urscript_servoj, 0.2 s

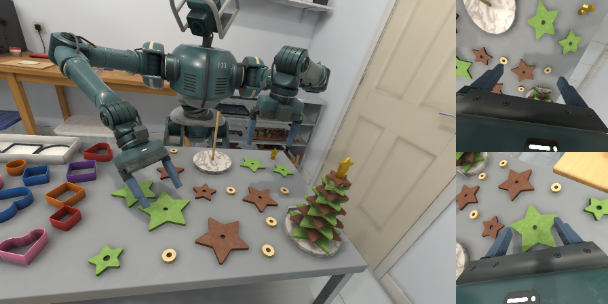R joints 104 39 -118 86 -72 26 -6, 625 -127 850, 50 51 -70, 71 -70 0, 86. L joints 104 29 -88 77 -80 101 -131, 529 155 956, 0 0 -100, 0 100 0, 110. Torso joints 256. Base. Camera 1021 -86 1205, -84 22 -50, 17 98 15
servoj([1.8218, 0.6853, -2.0682, 1.5084, -1.2617, 0.4595, -0.1109]) # right
rq_move(56) # right
servoj([1.8203, 0.5115, -1.5386, 1.3422, -1.3912, 1.7690, -2.2892]) # left
rq_move(0) # left
set_torso([0.256])
set_base([0.000, 0.000, 0.0000])

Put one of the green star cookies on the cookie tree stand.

servoj([1.8183, 0.6856, -2.0688, 1.5075, -1.2638, 0.4563, -0.1124]) # right
servoj([1.8201, 0.5146, -1.5384, 1.3458, -1.3909, 1.7691, -2.2885]) # left
set_base([0.000, 0.000, -0.0001])
